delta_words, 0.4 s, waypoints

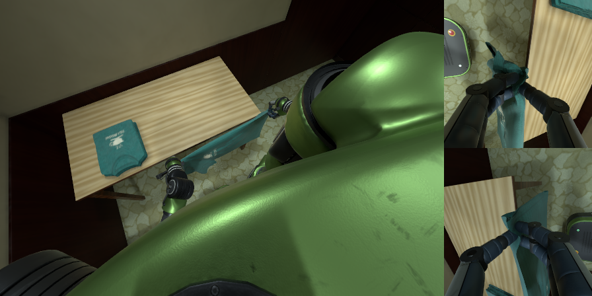R 281 722 507, -20 91 36, 42 41 -81, 0, tips 0 -8 144, 12 4 146, -12 5 146. L -223 723 196, -20 91 36, -42 -41 81, 0, tips 0 4 146, 12 -7 148, -12 -9 147. Base. Camera 975, 0 93 36, 100 0 0

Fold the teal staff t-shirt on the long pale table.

R right 0t500526484i500480488m500479488 L right 0 tipaway 0t500469480i500526486m500524487 B500500500
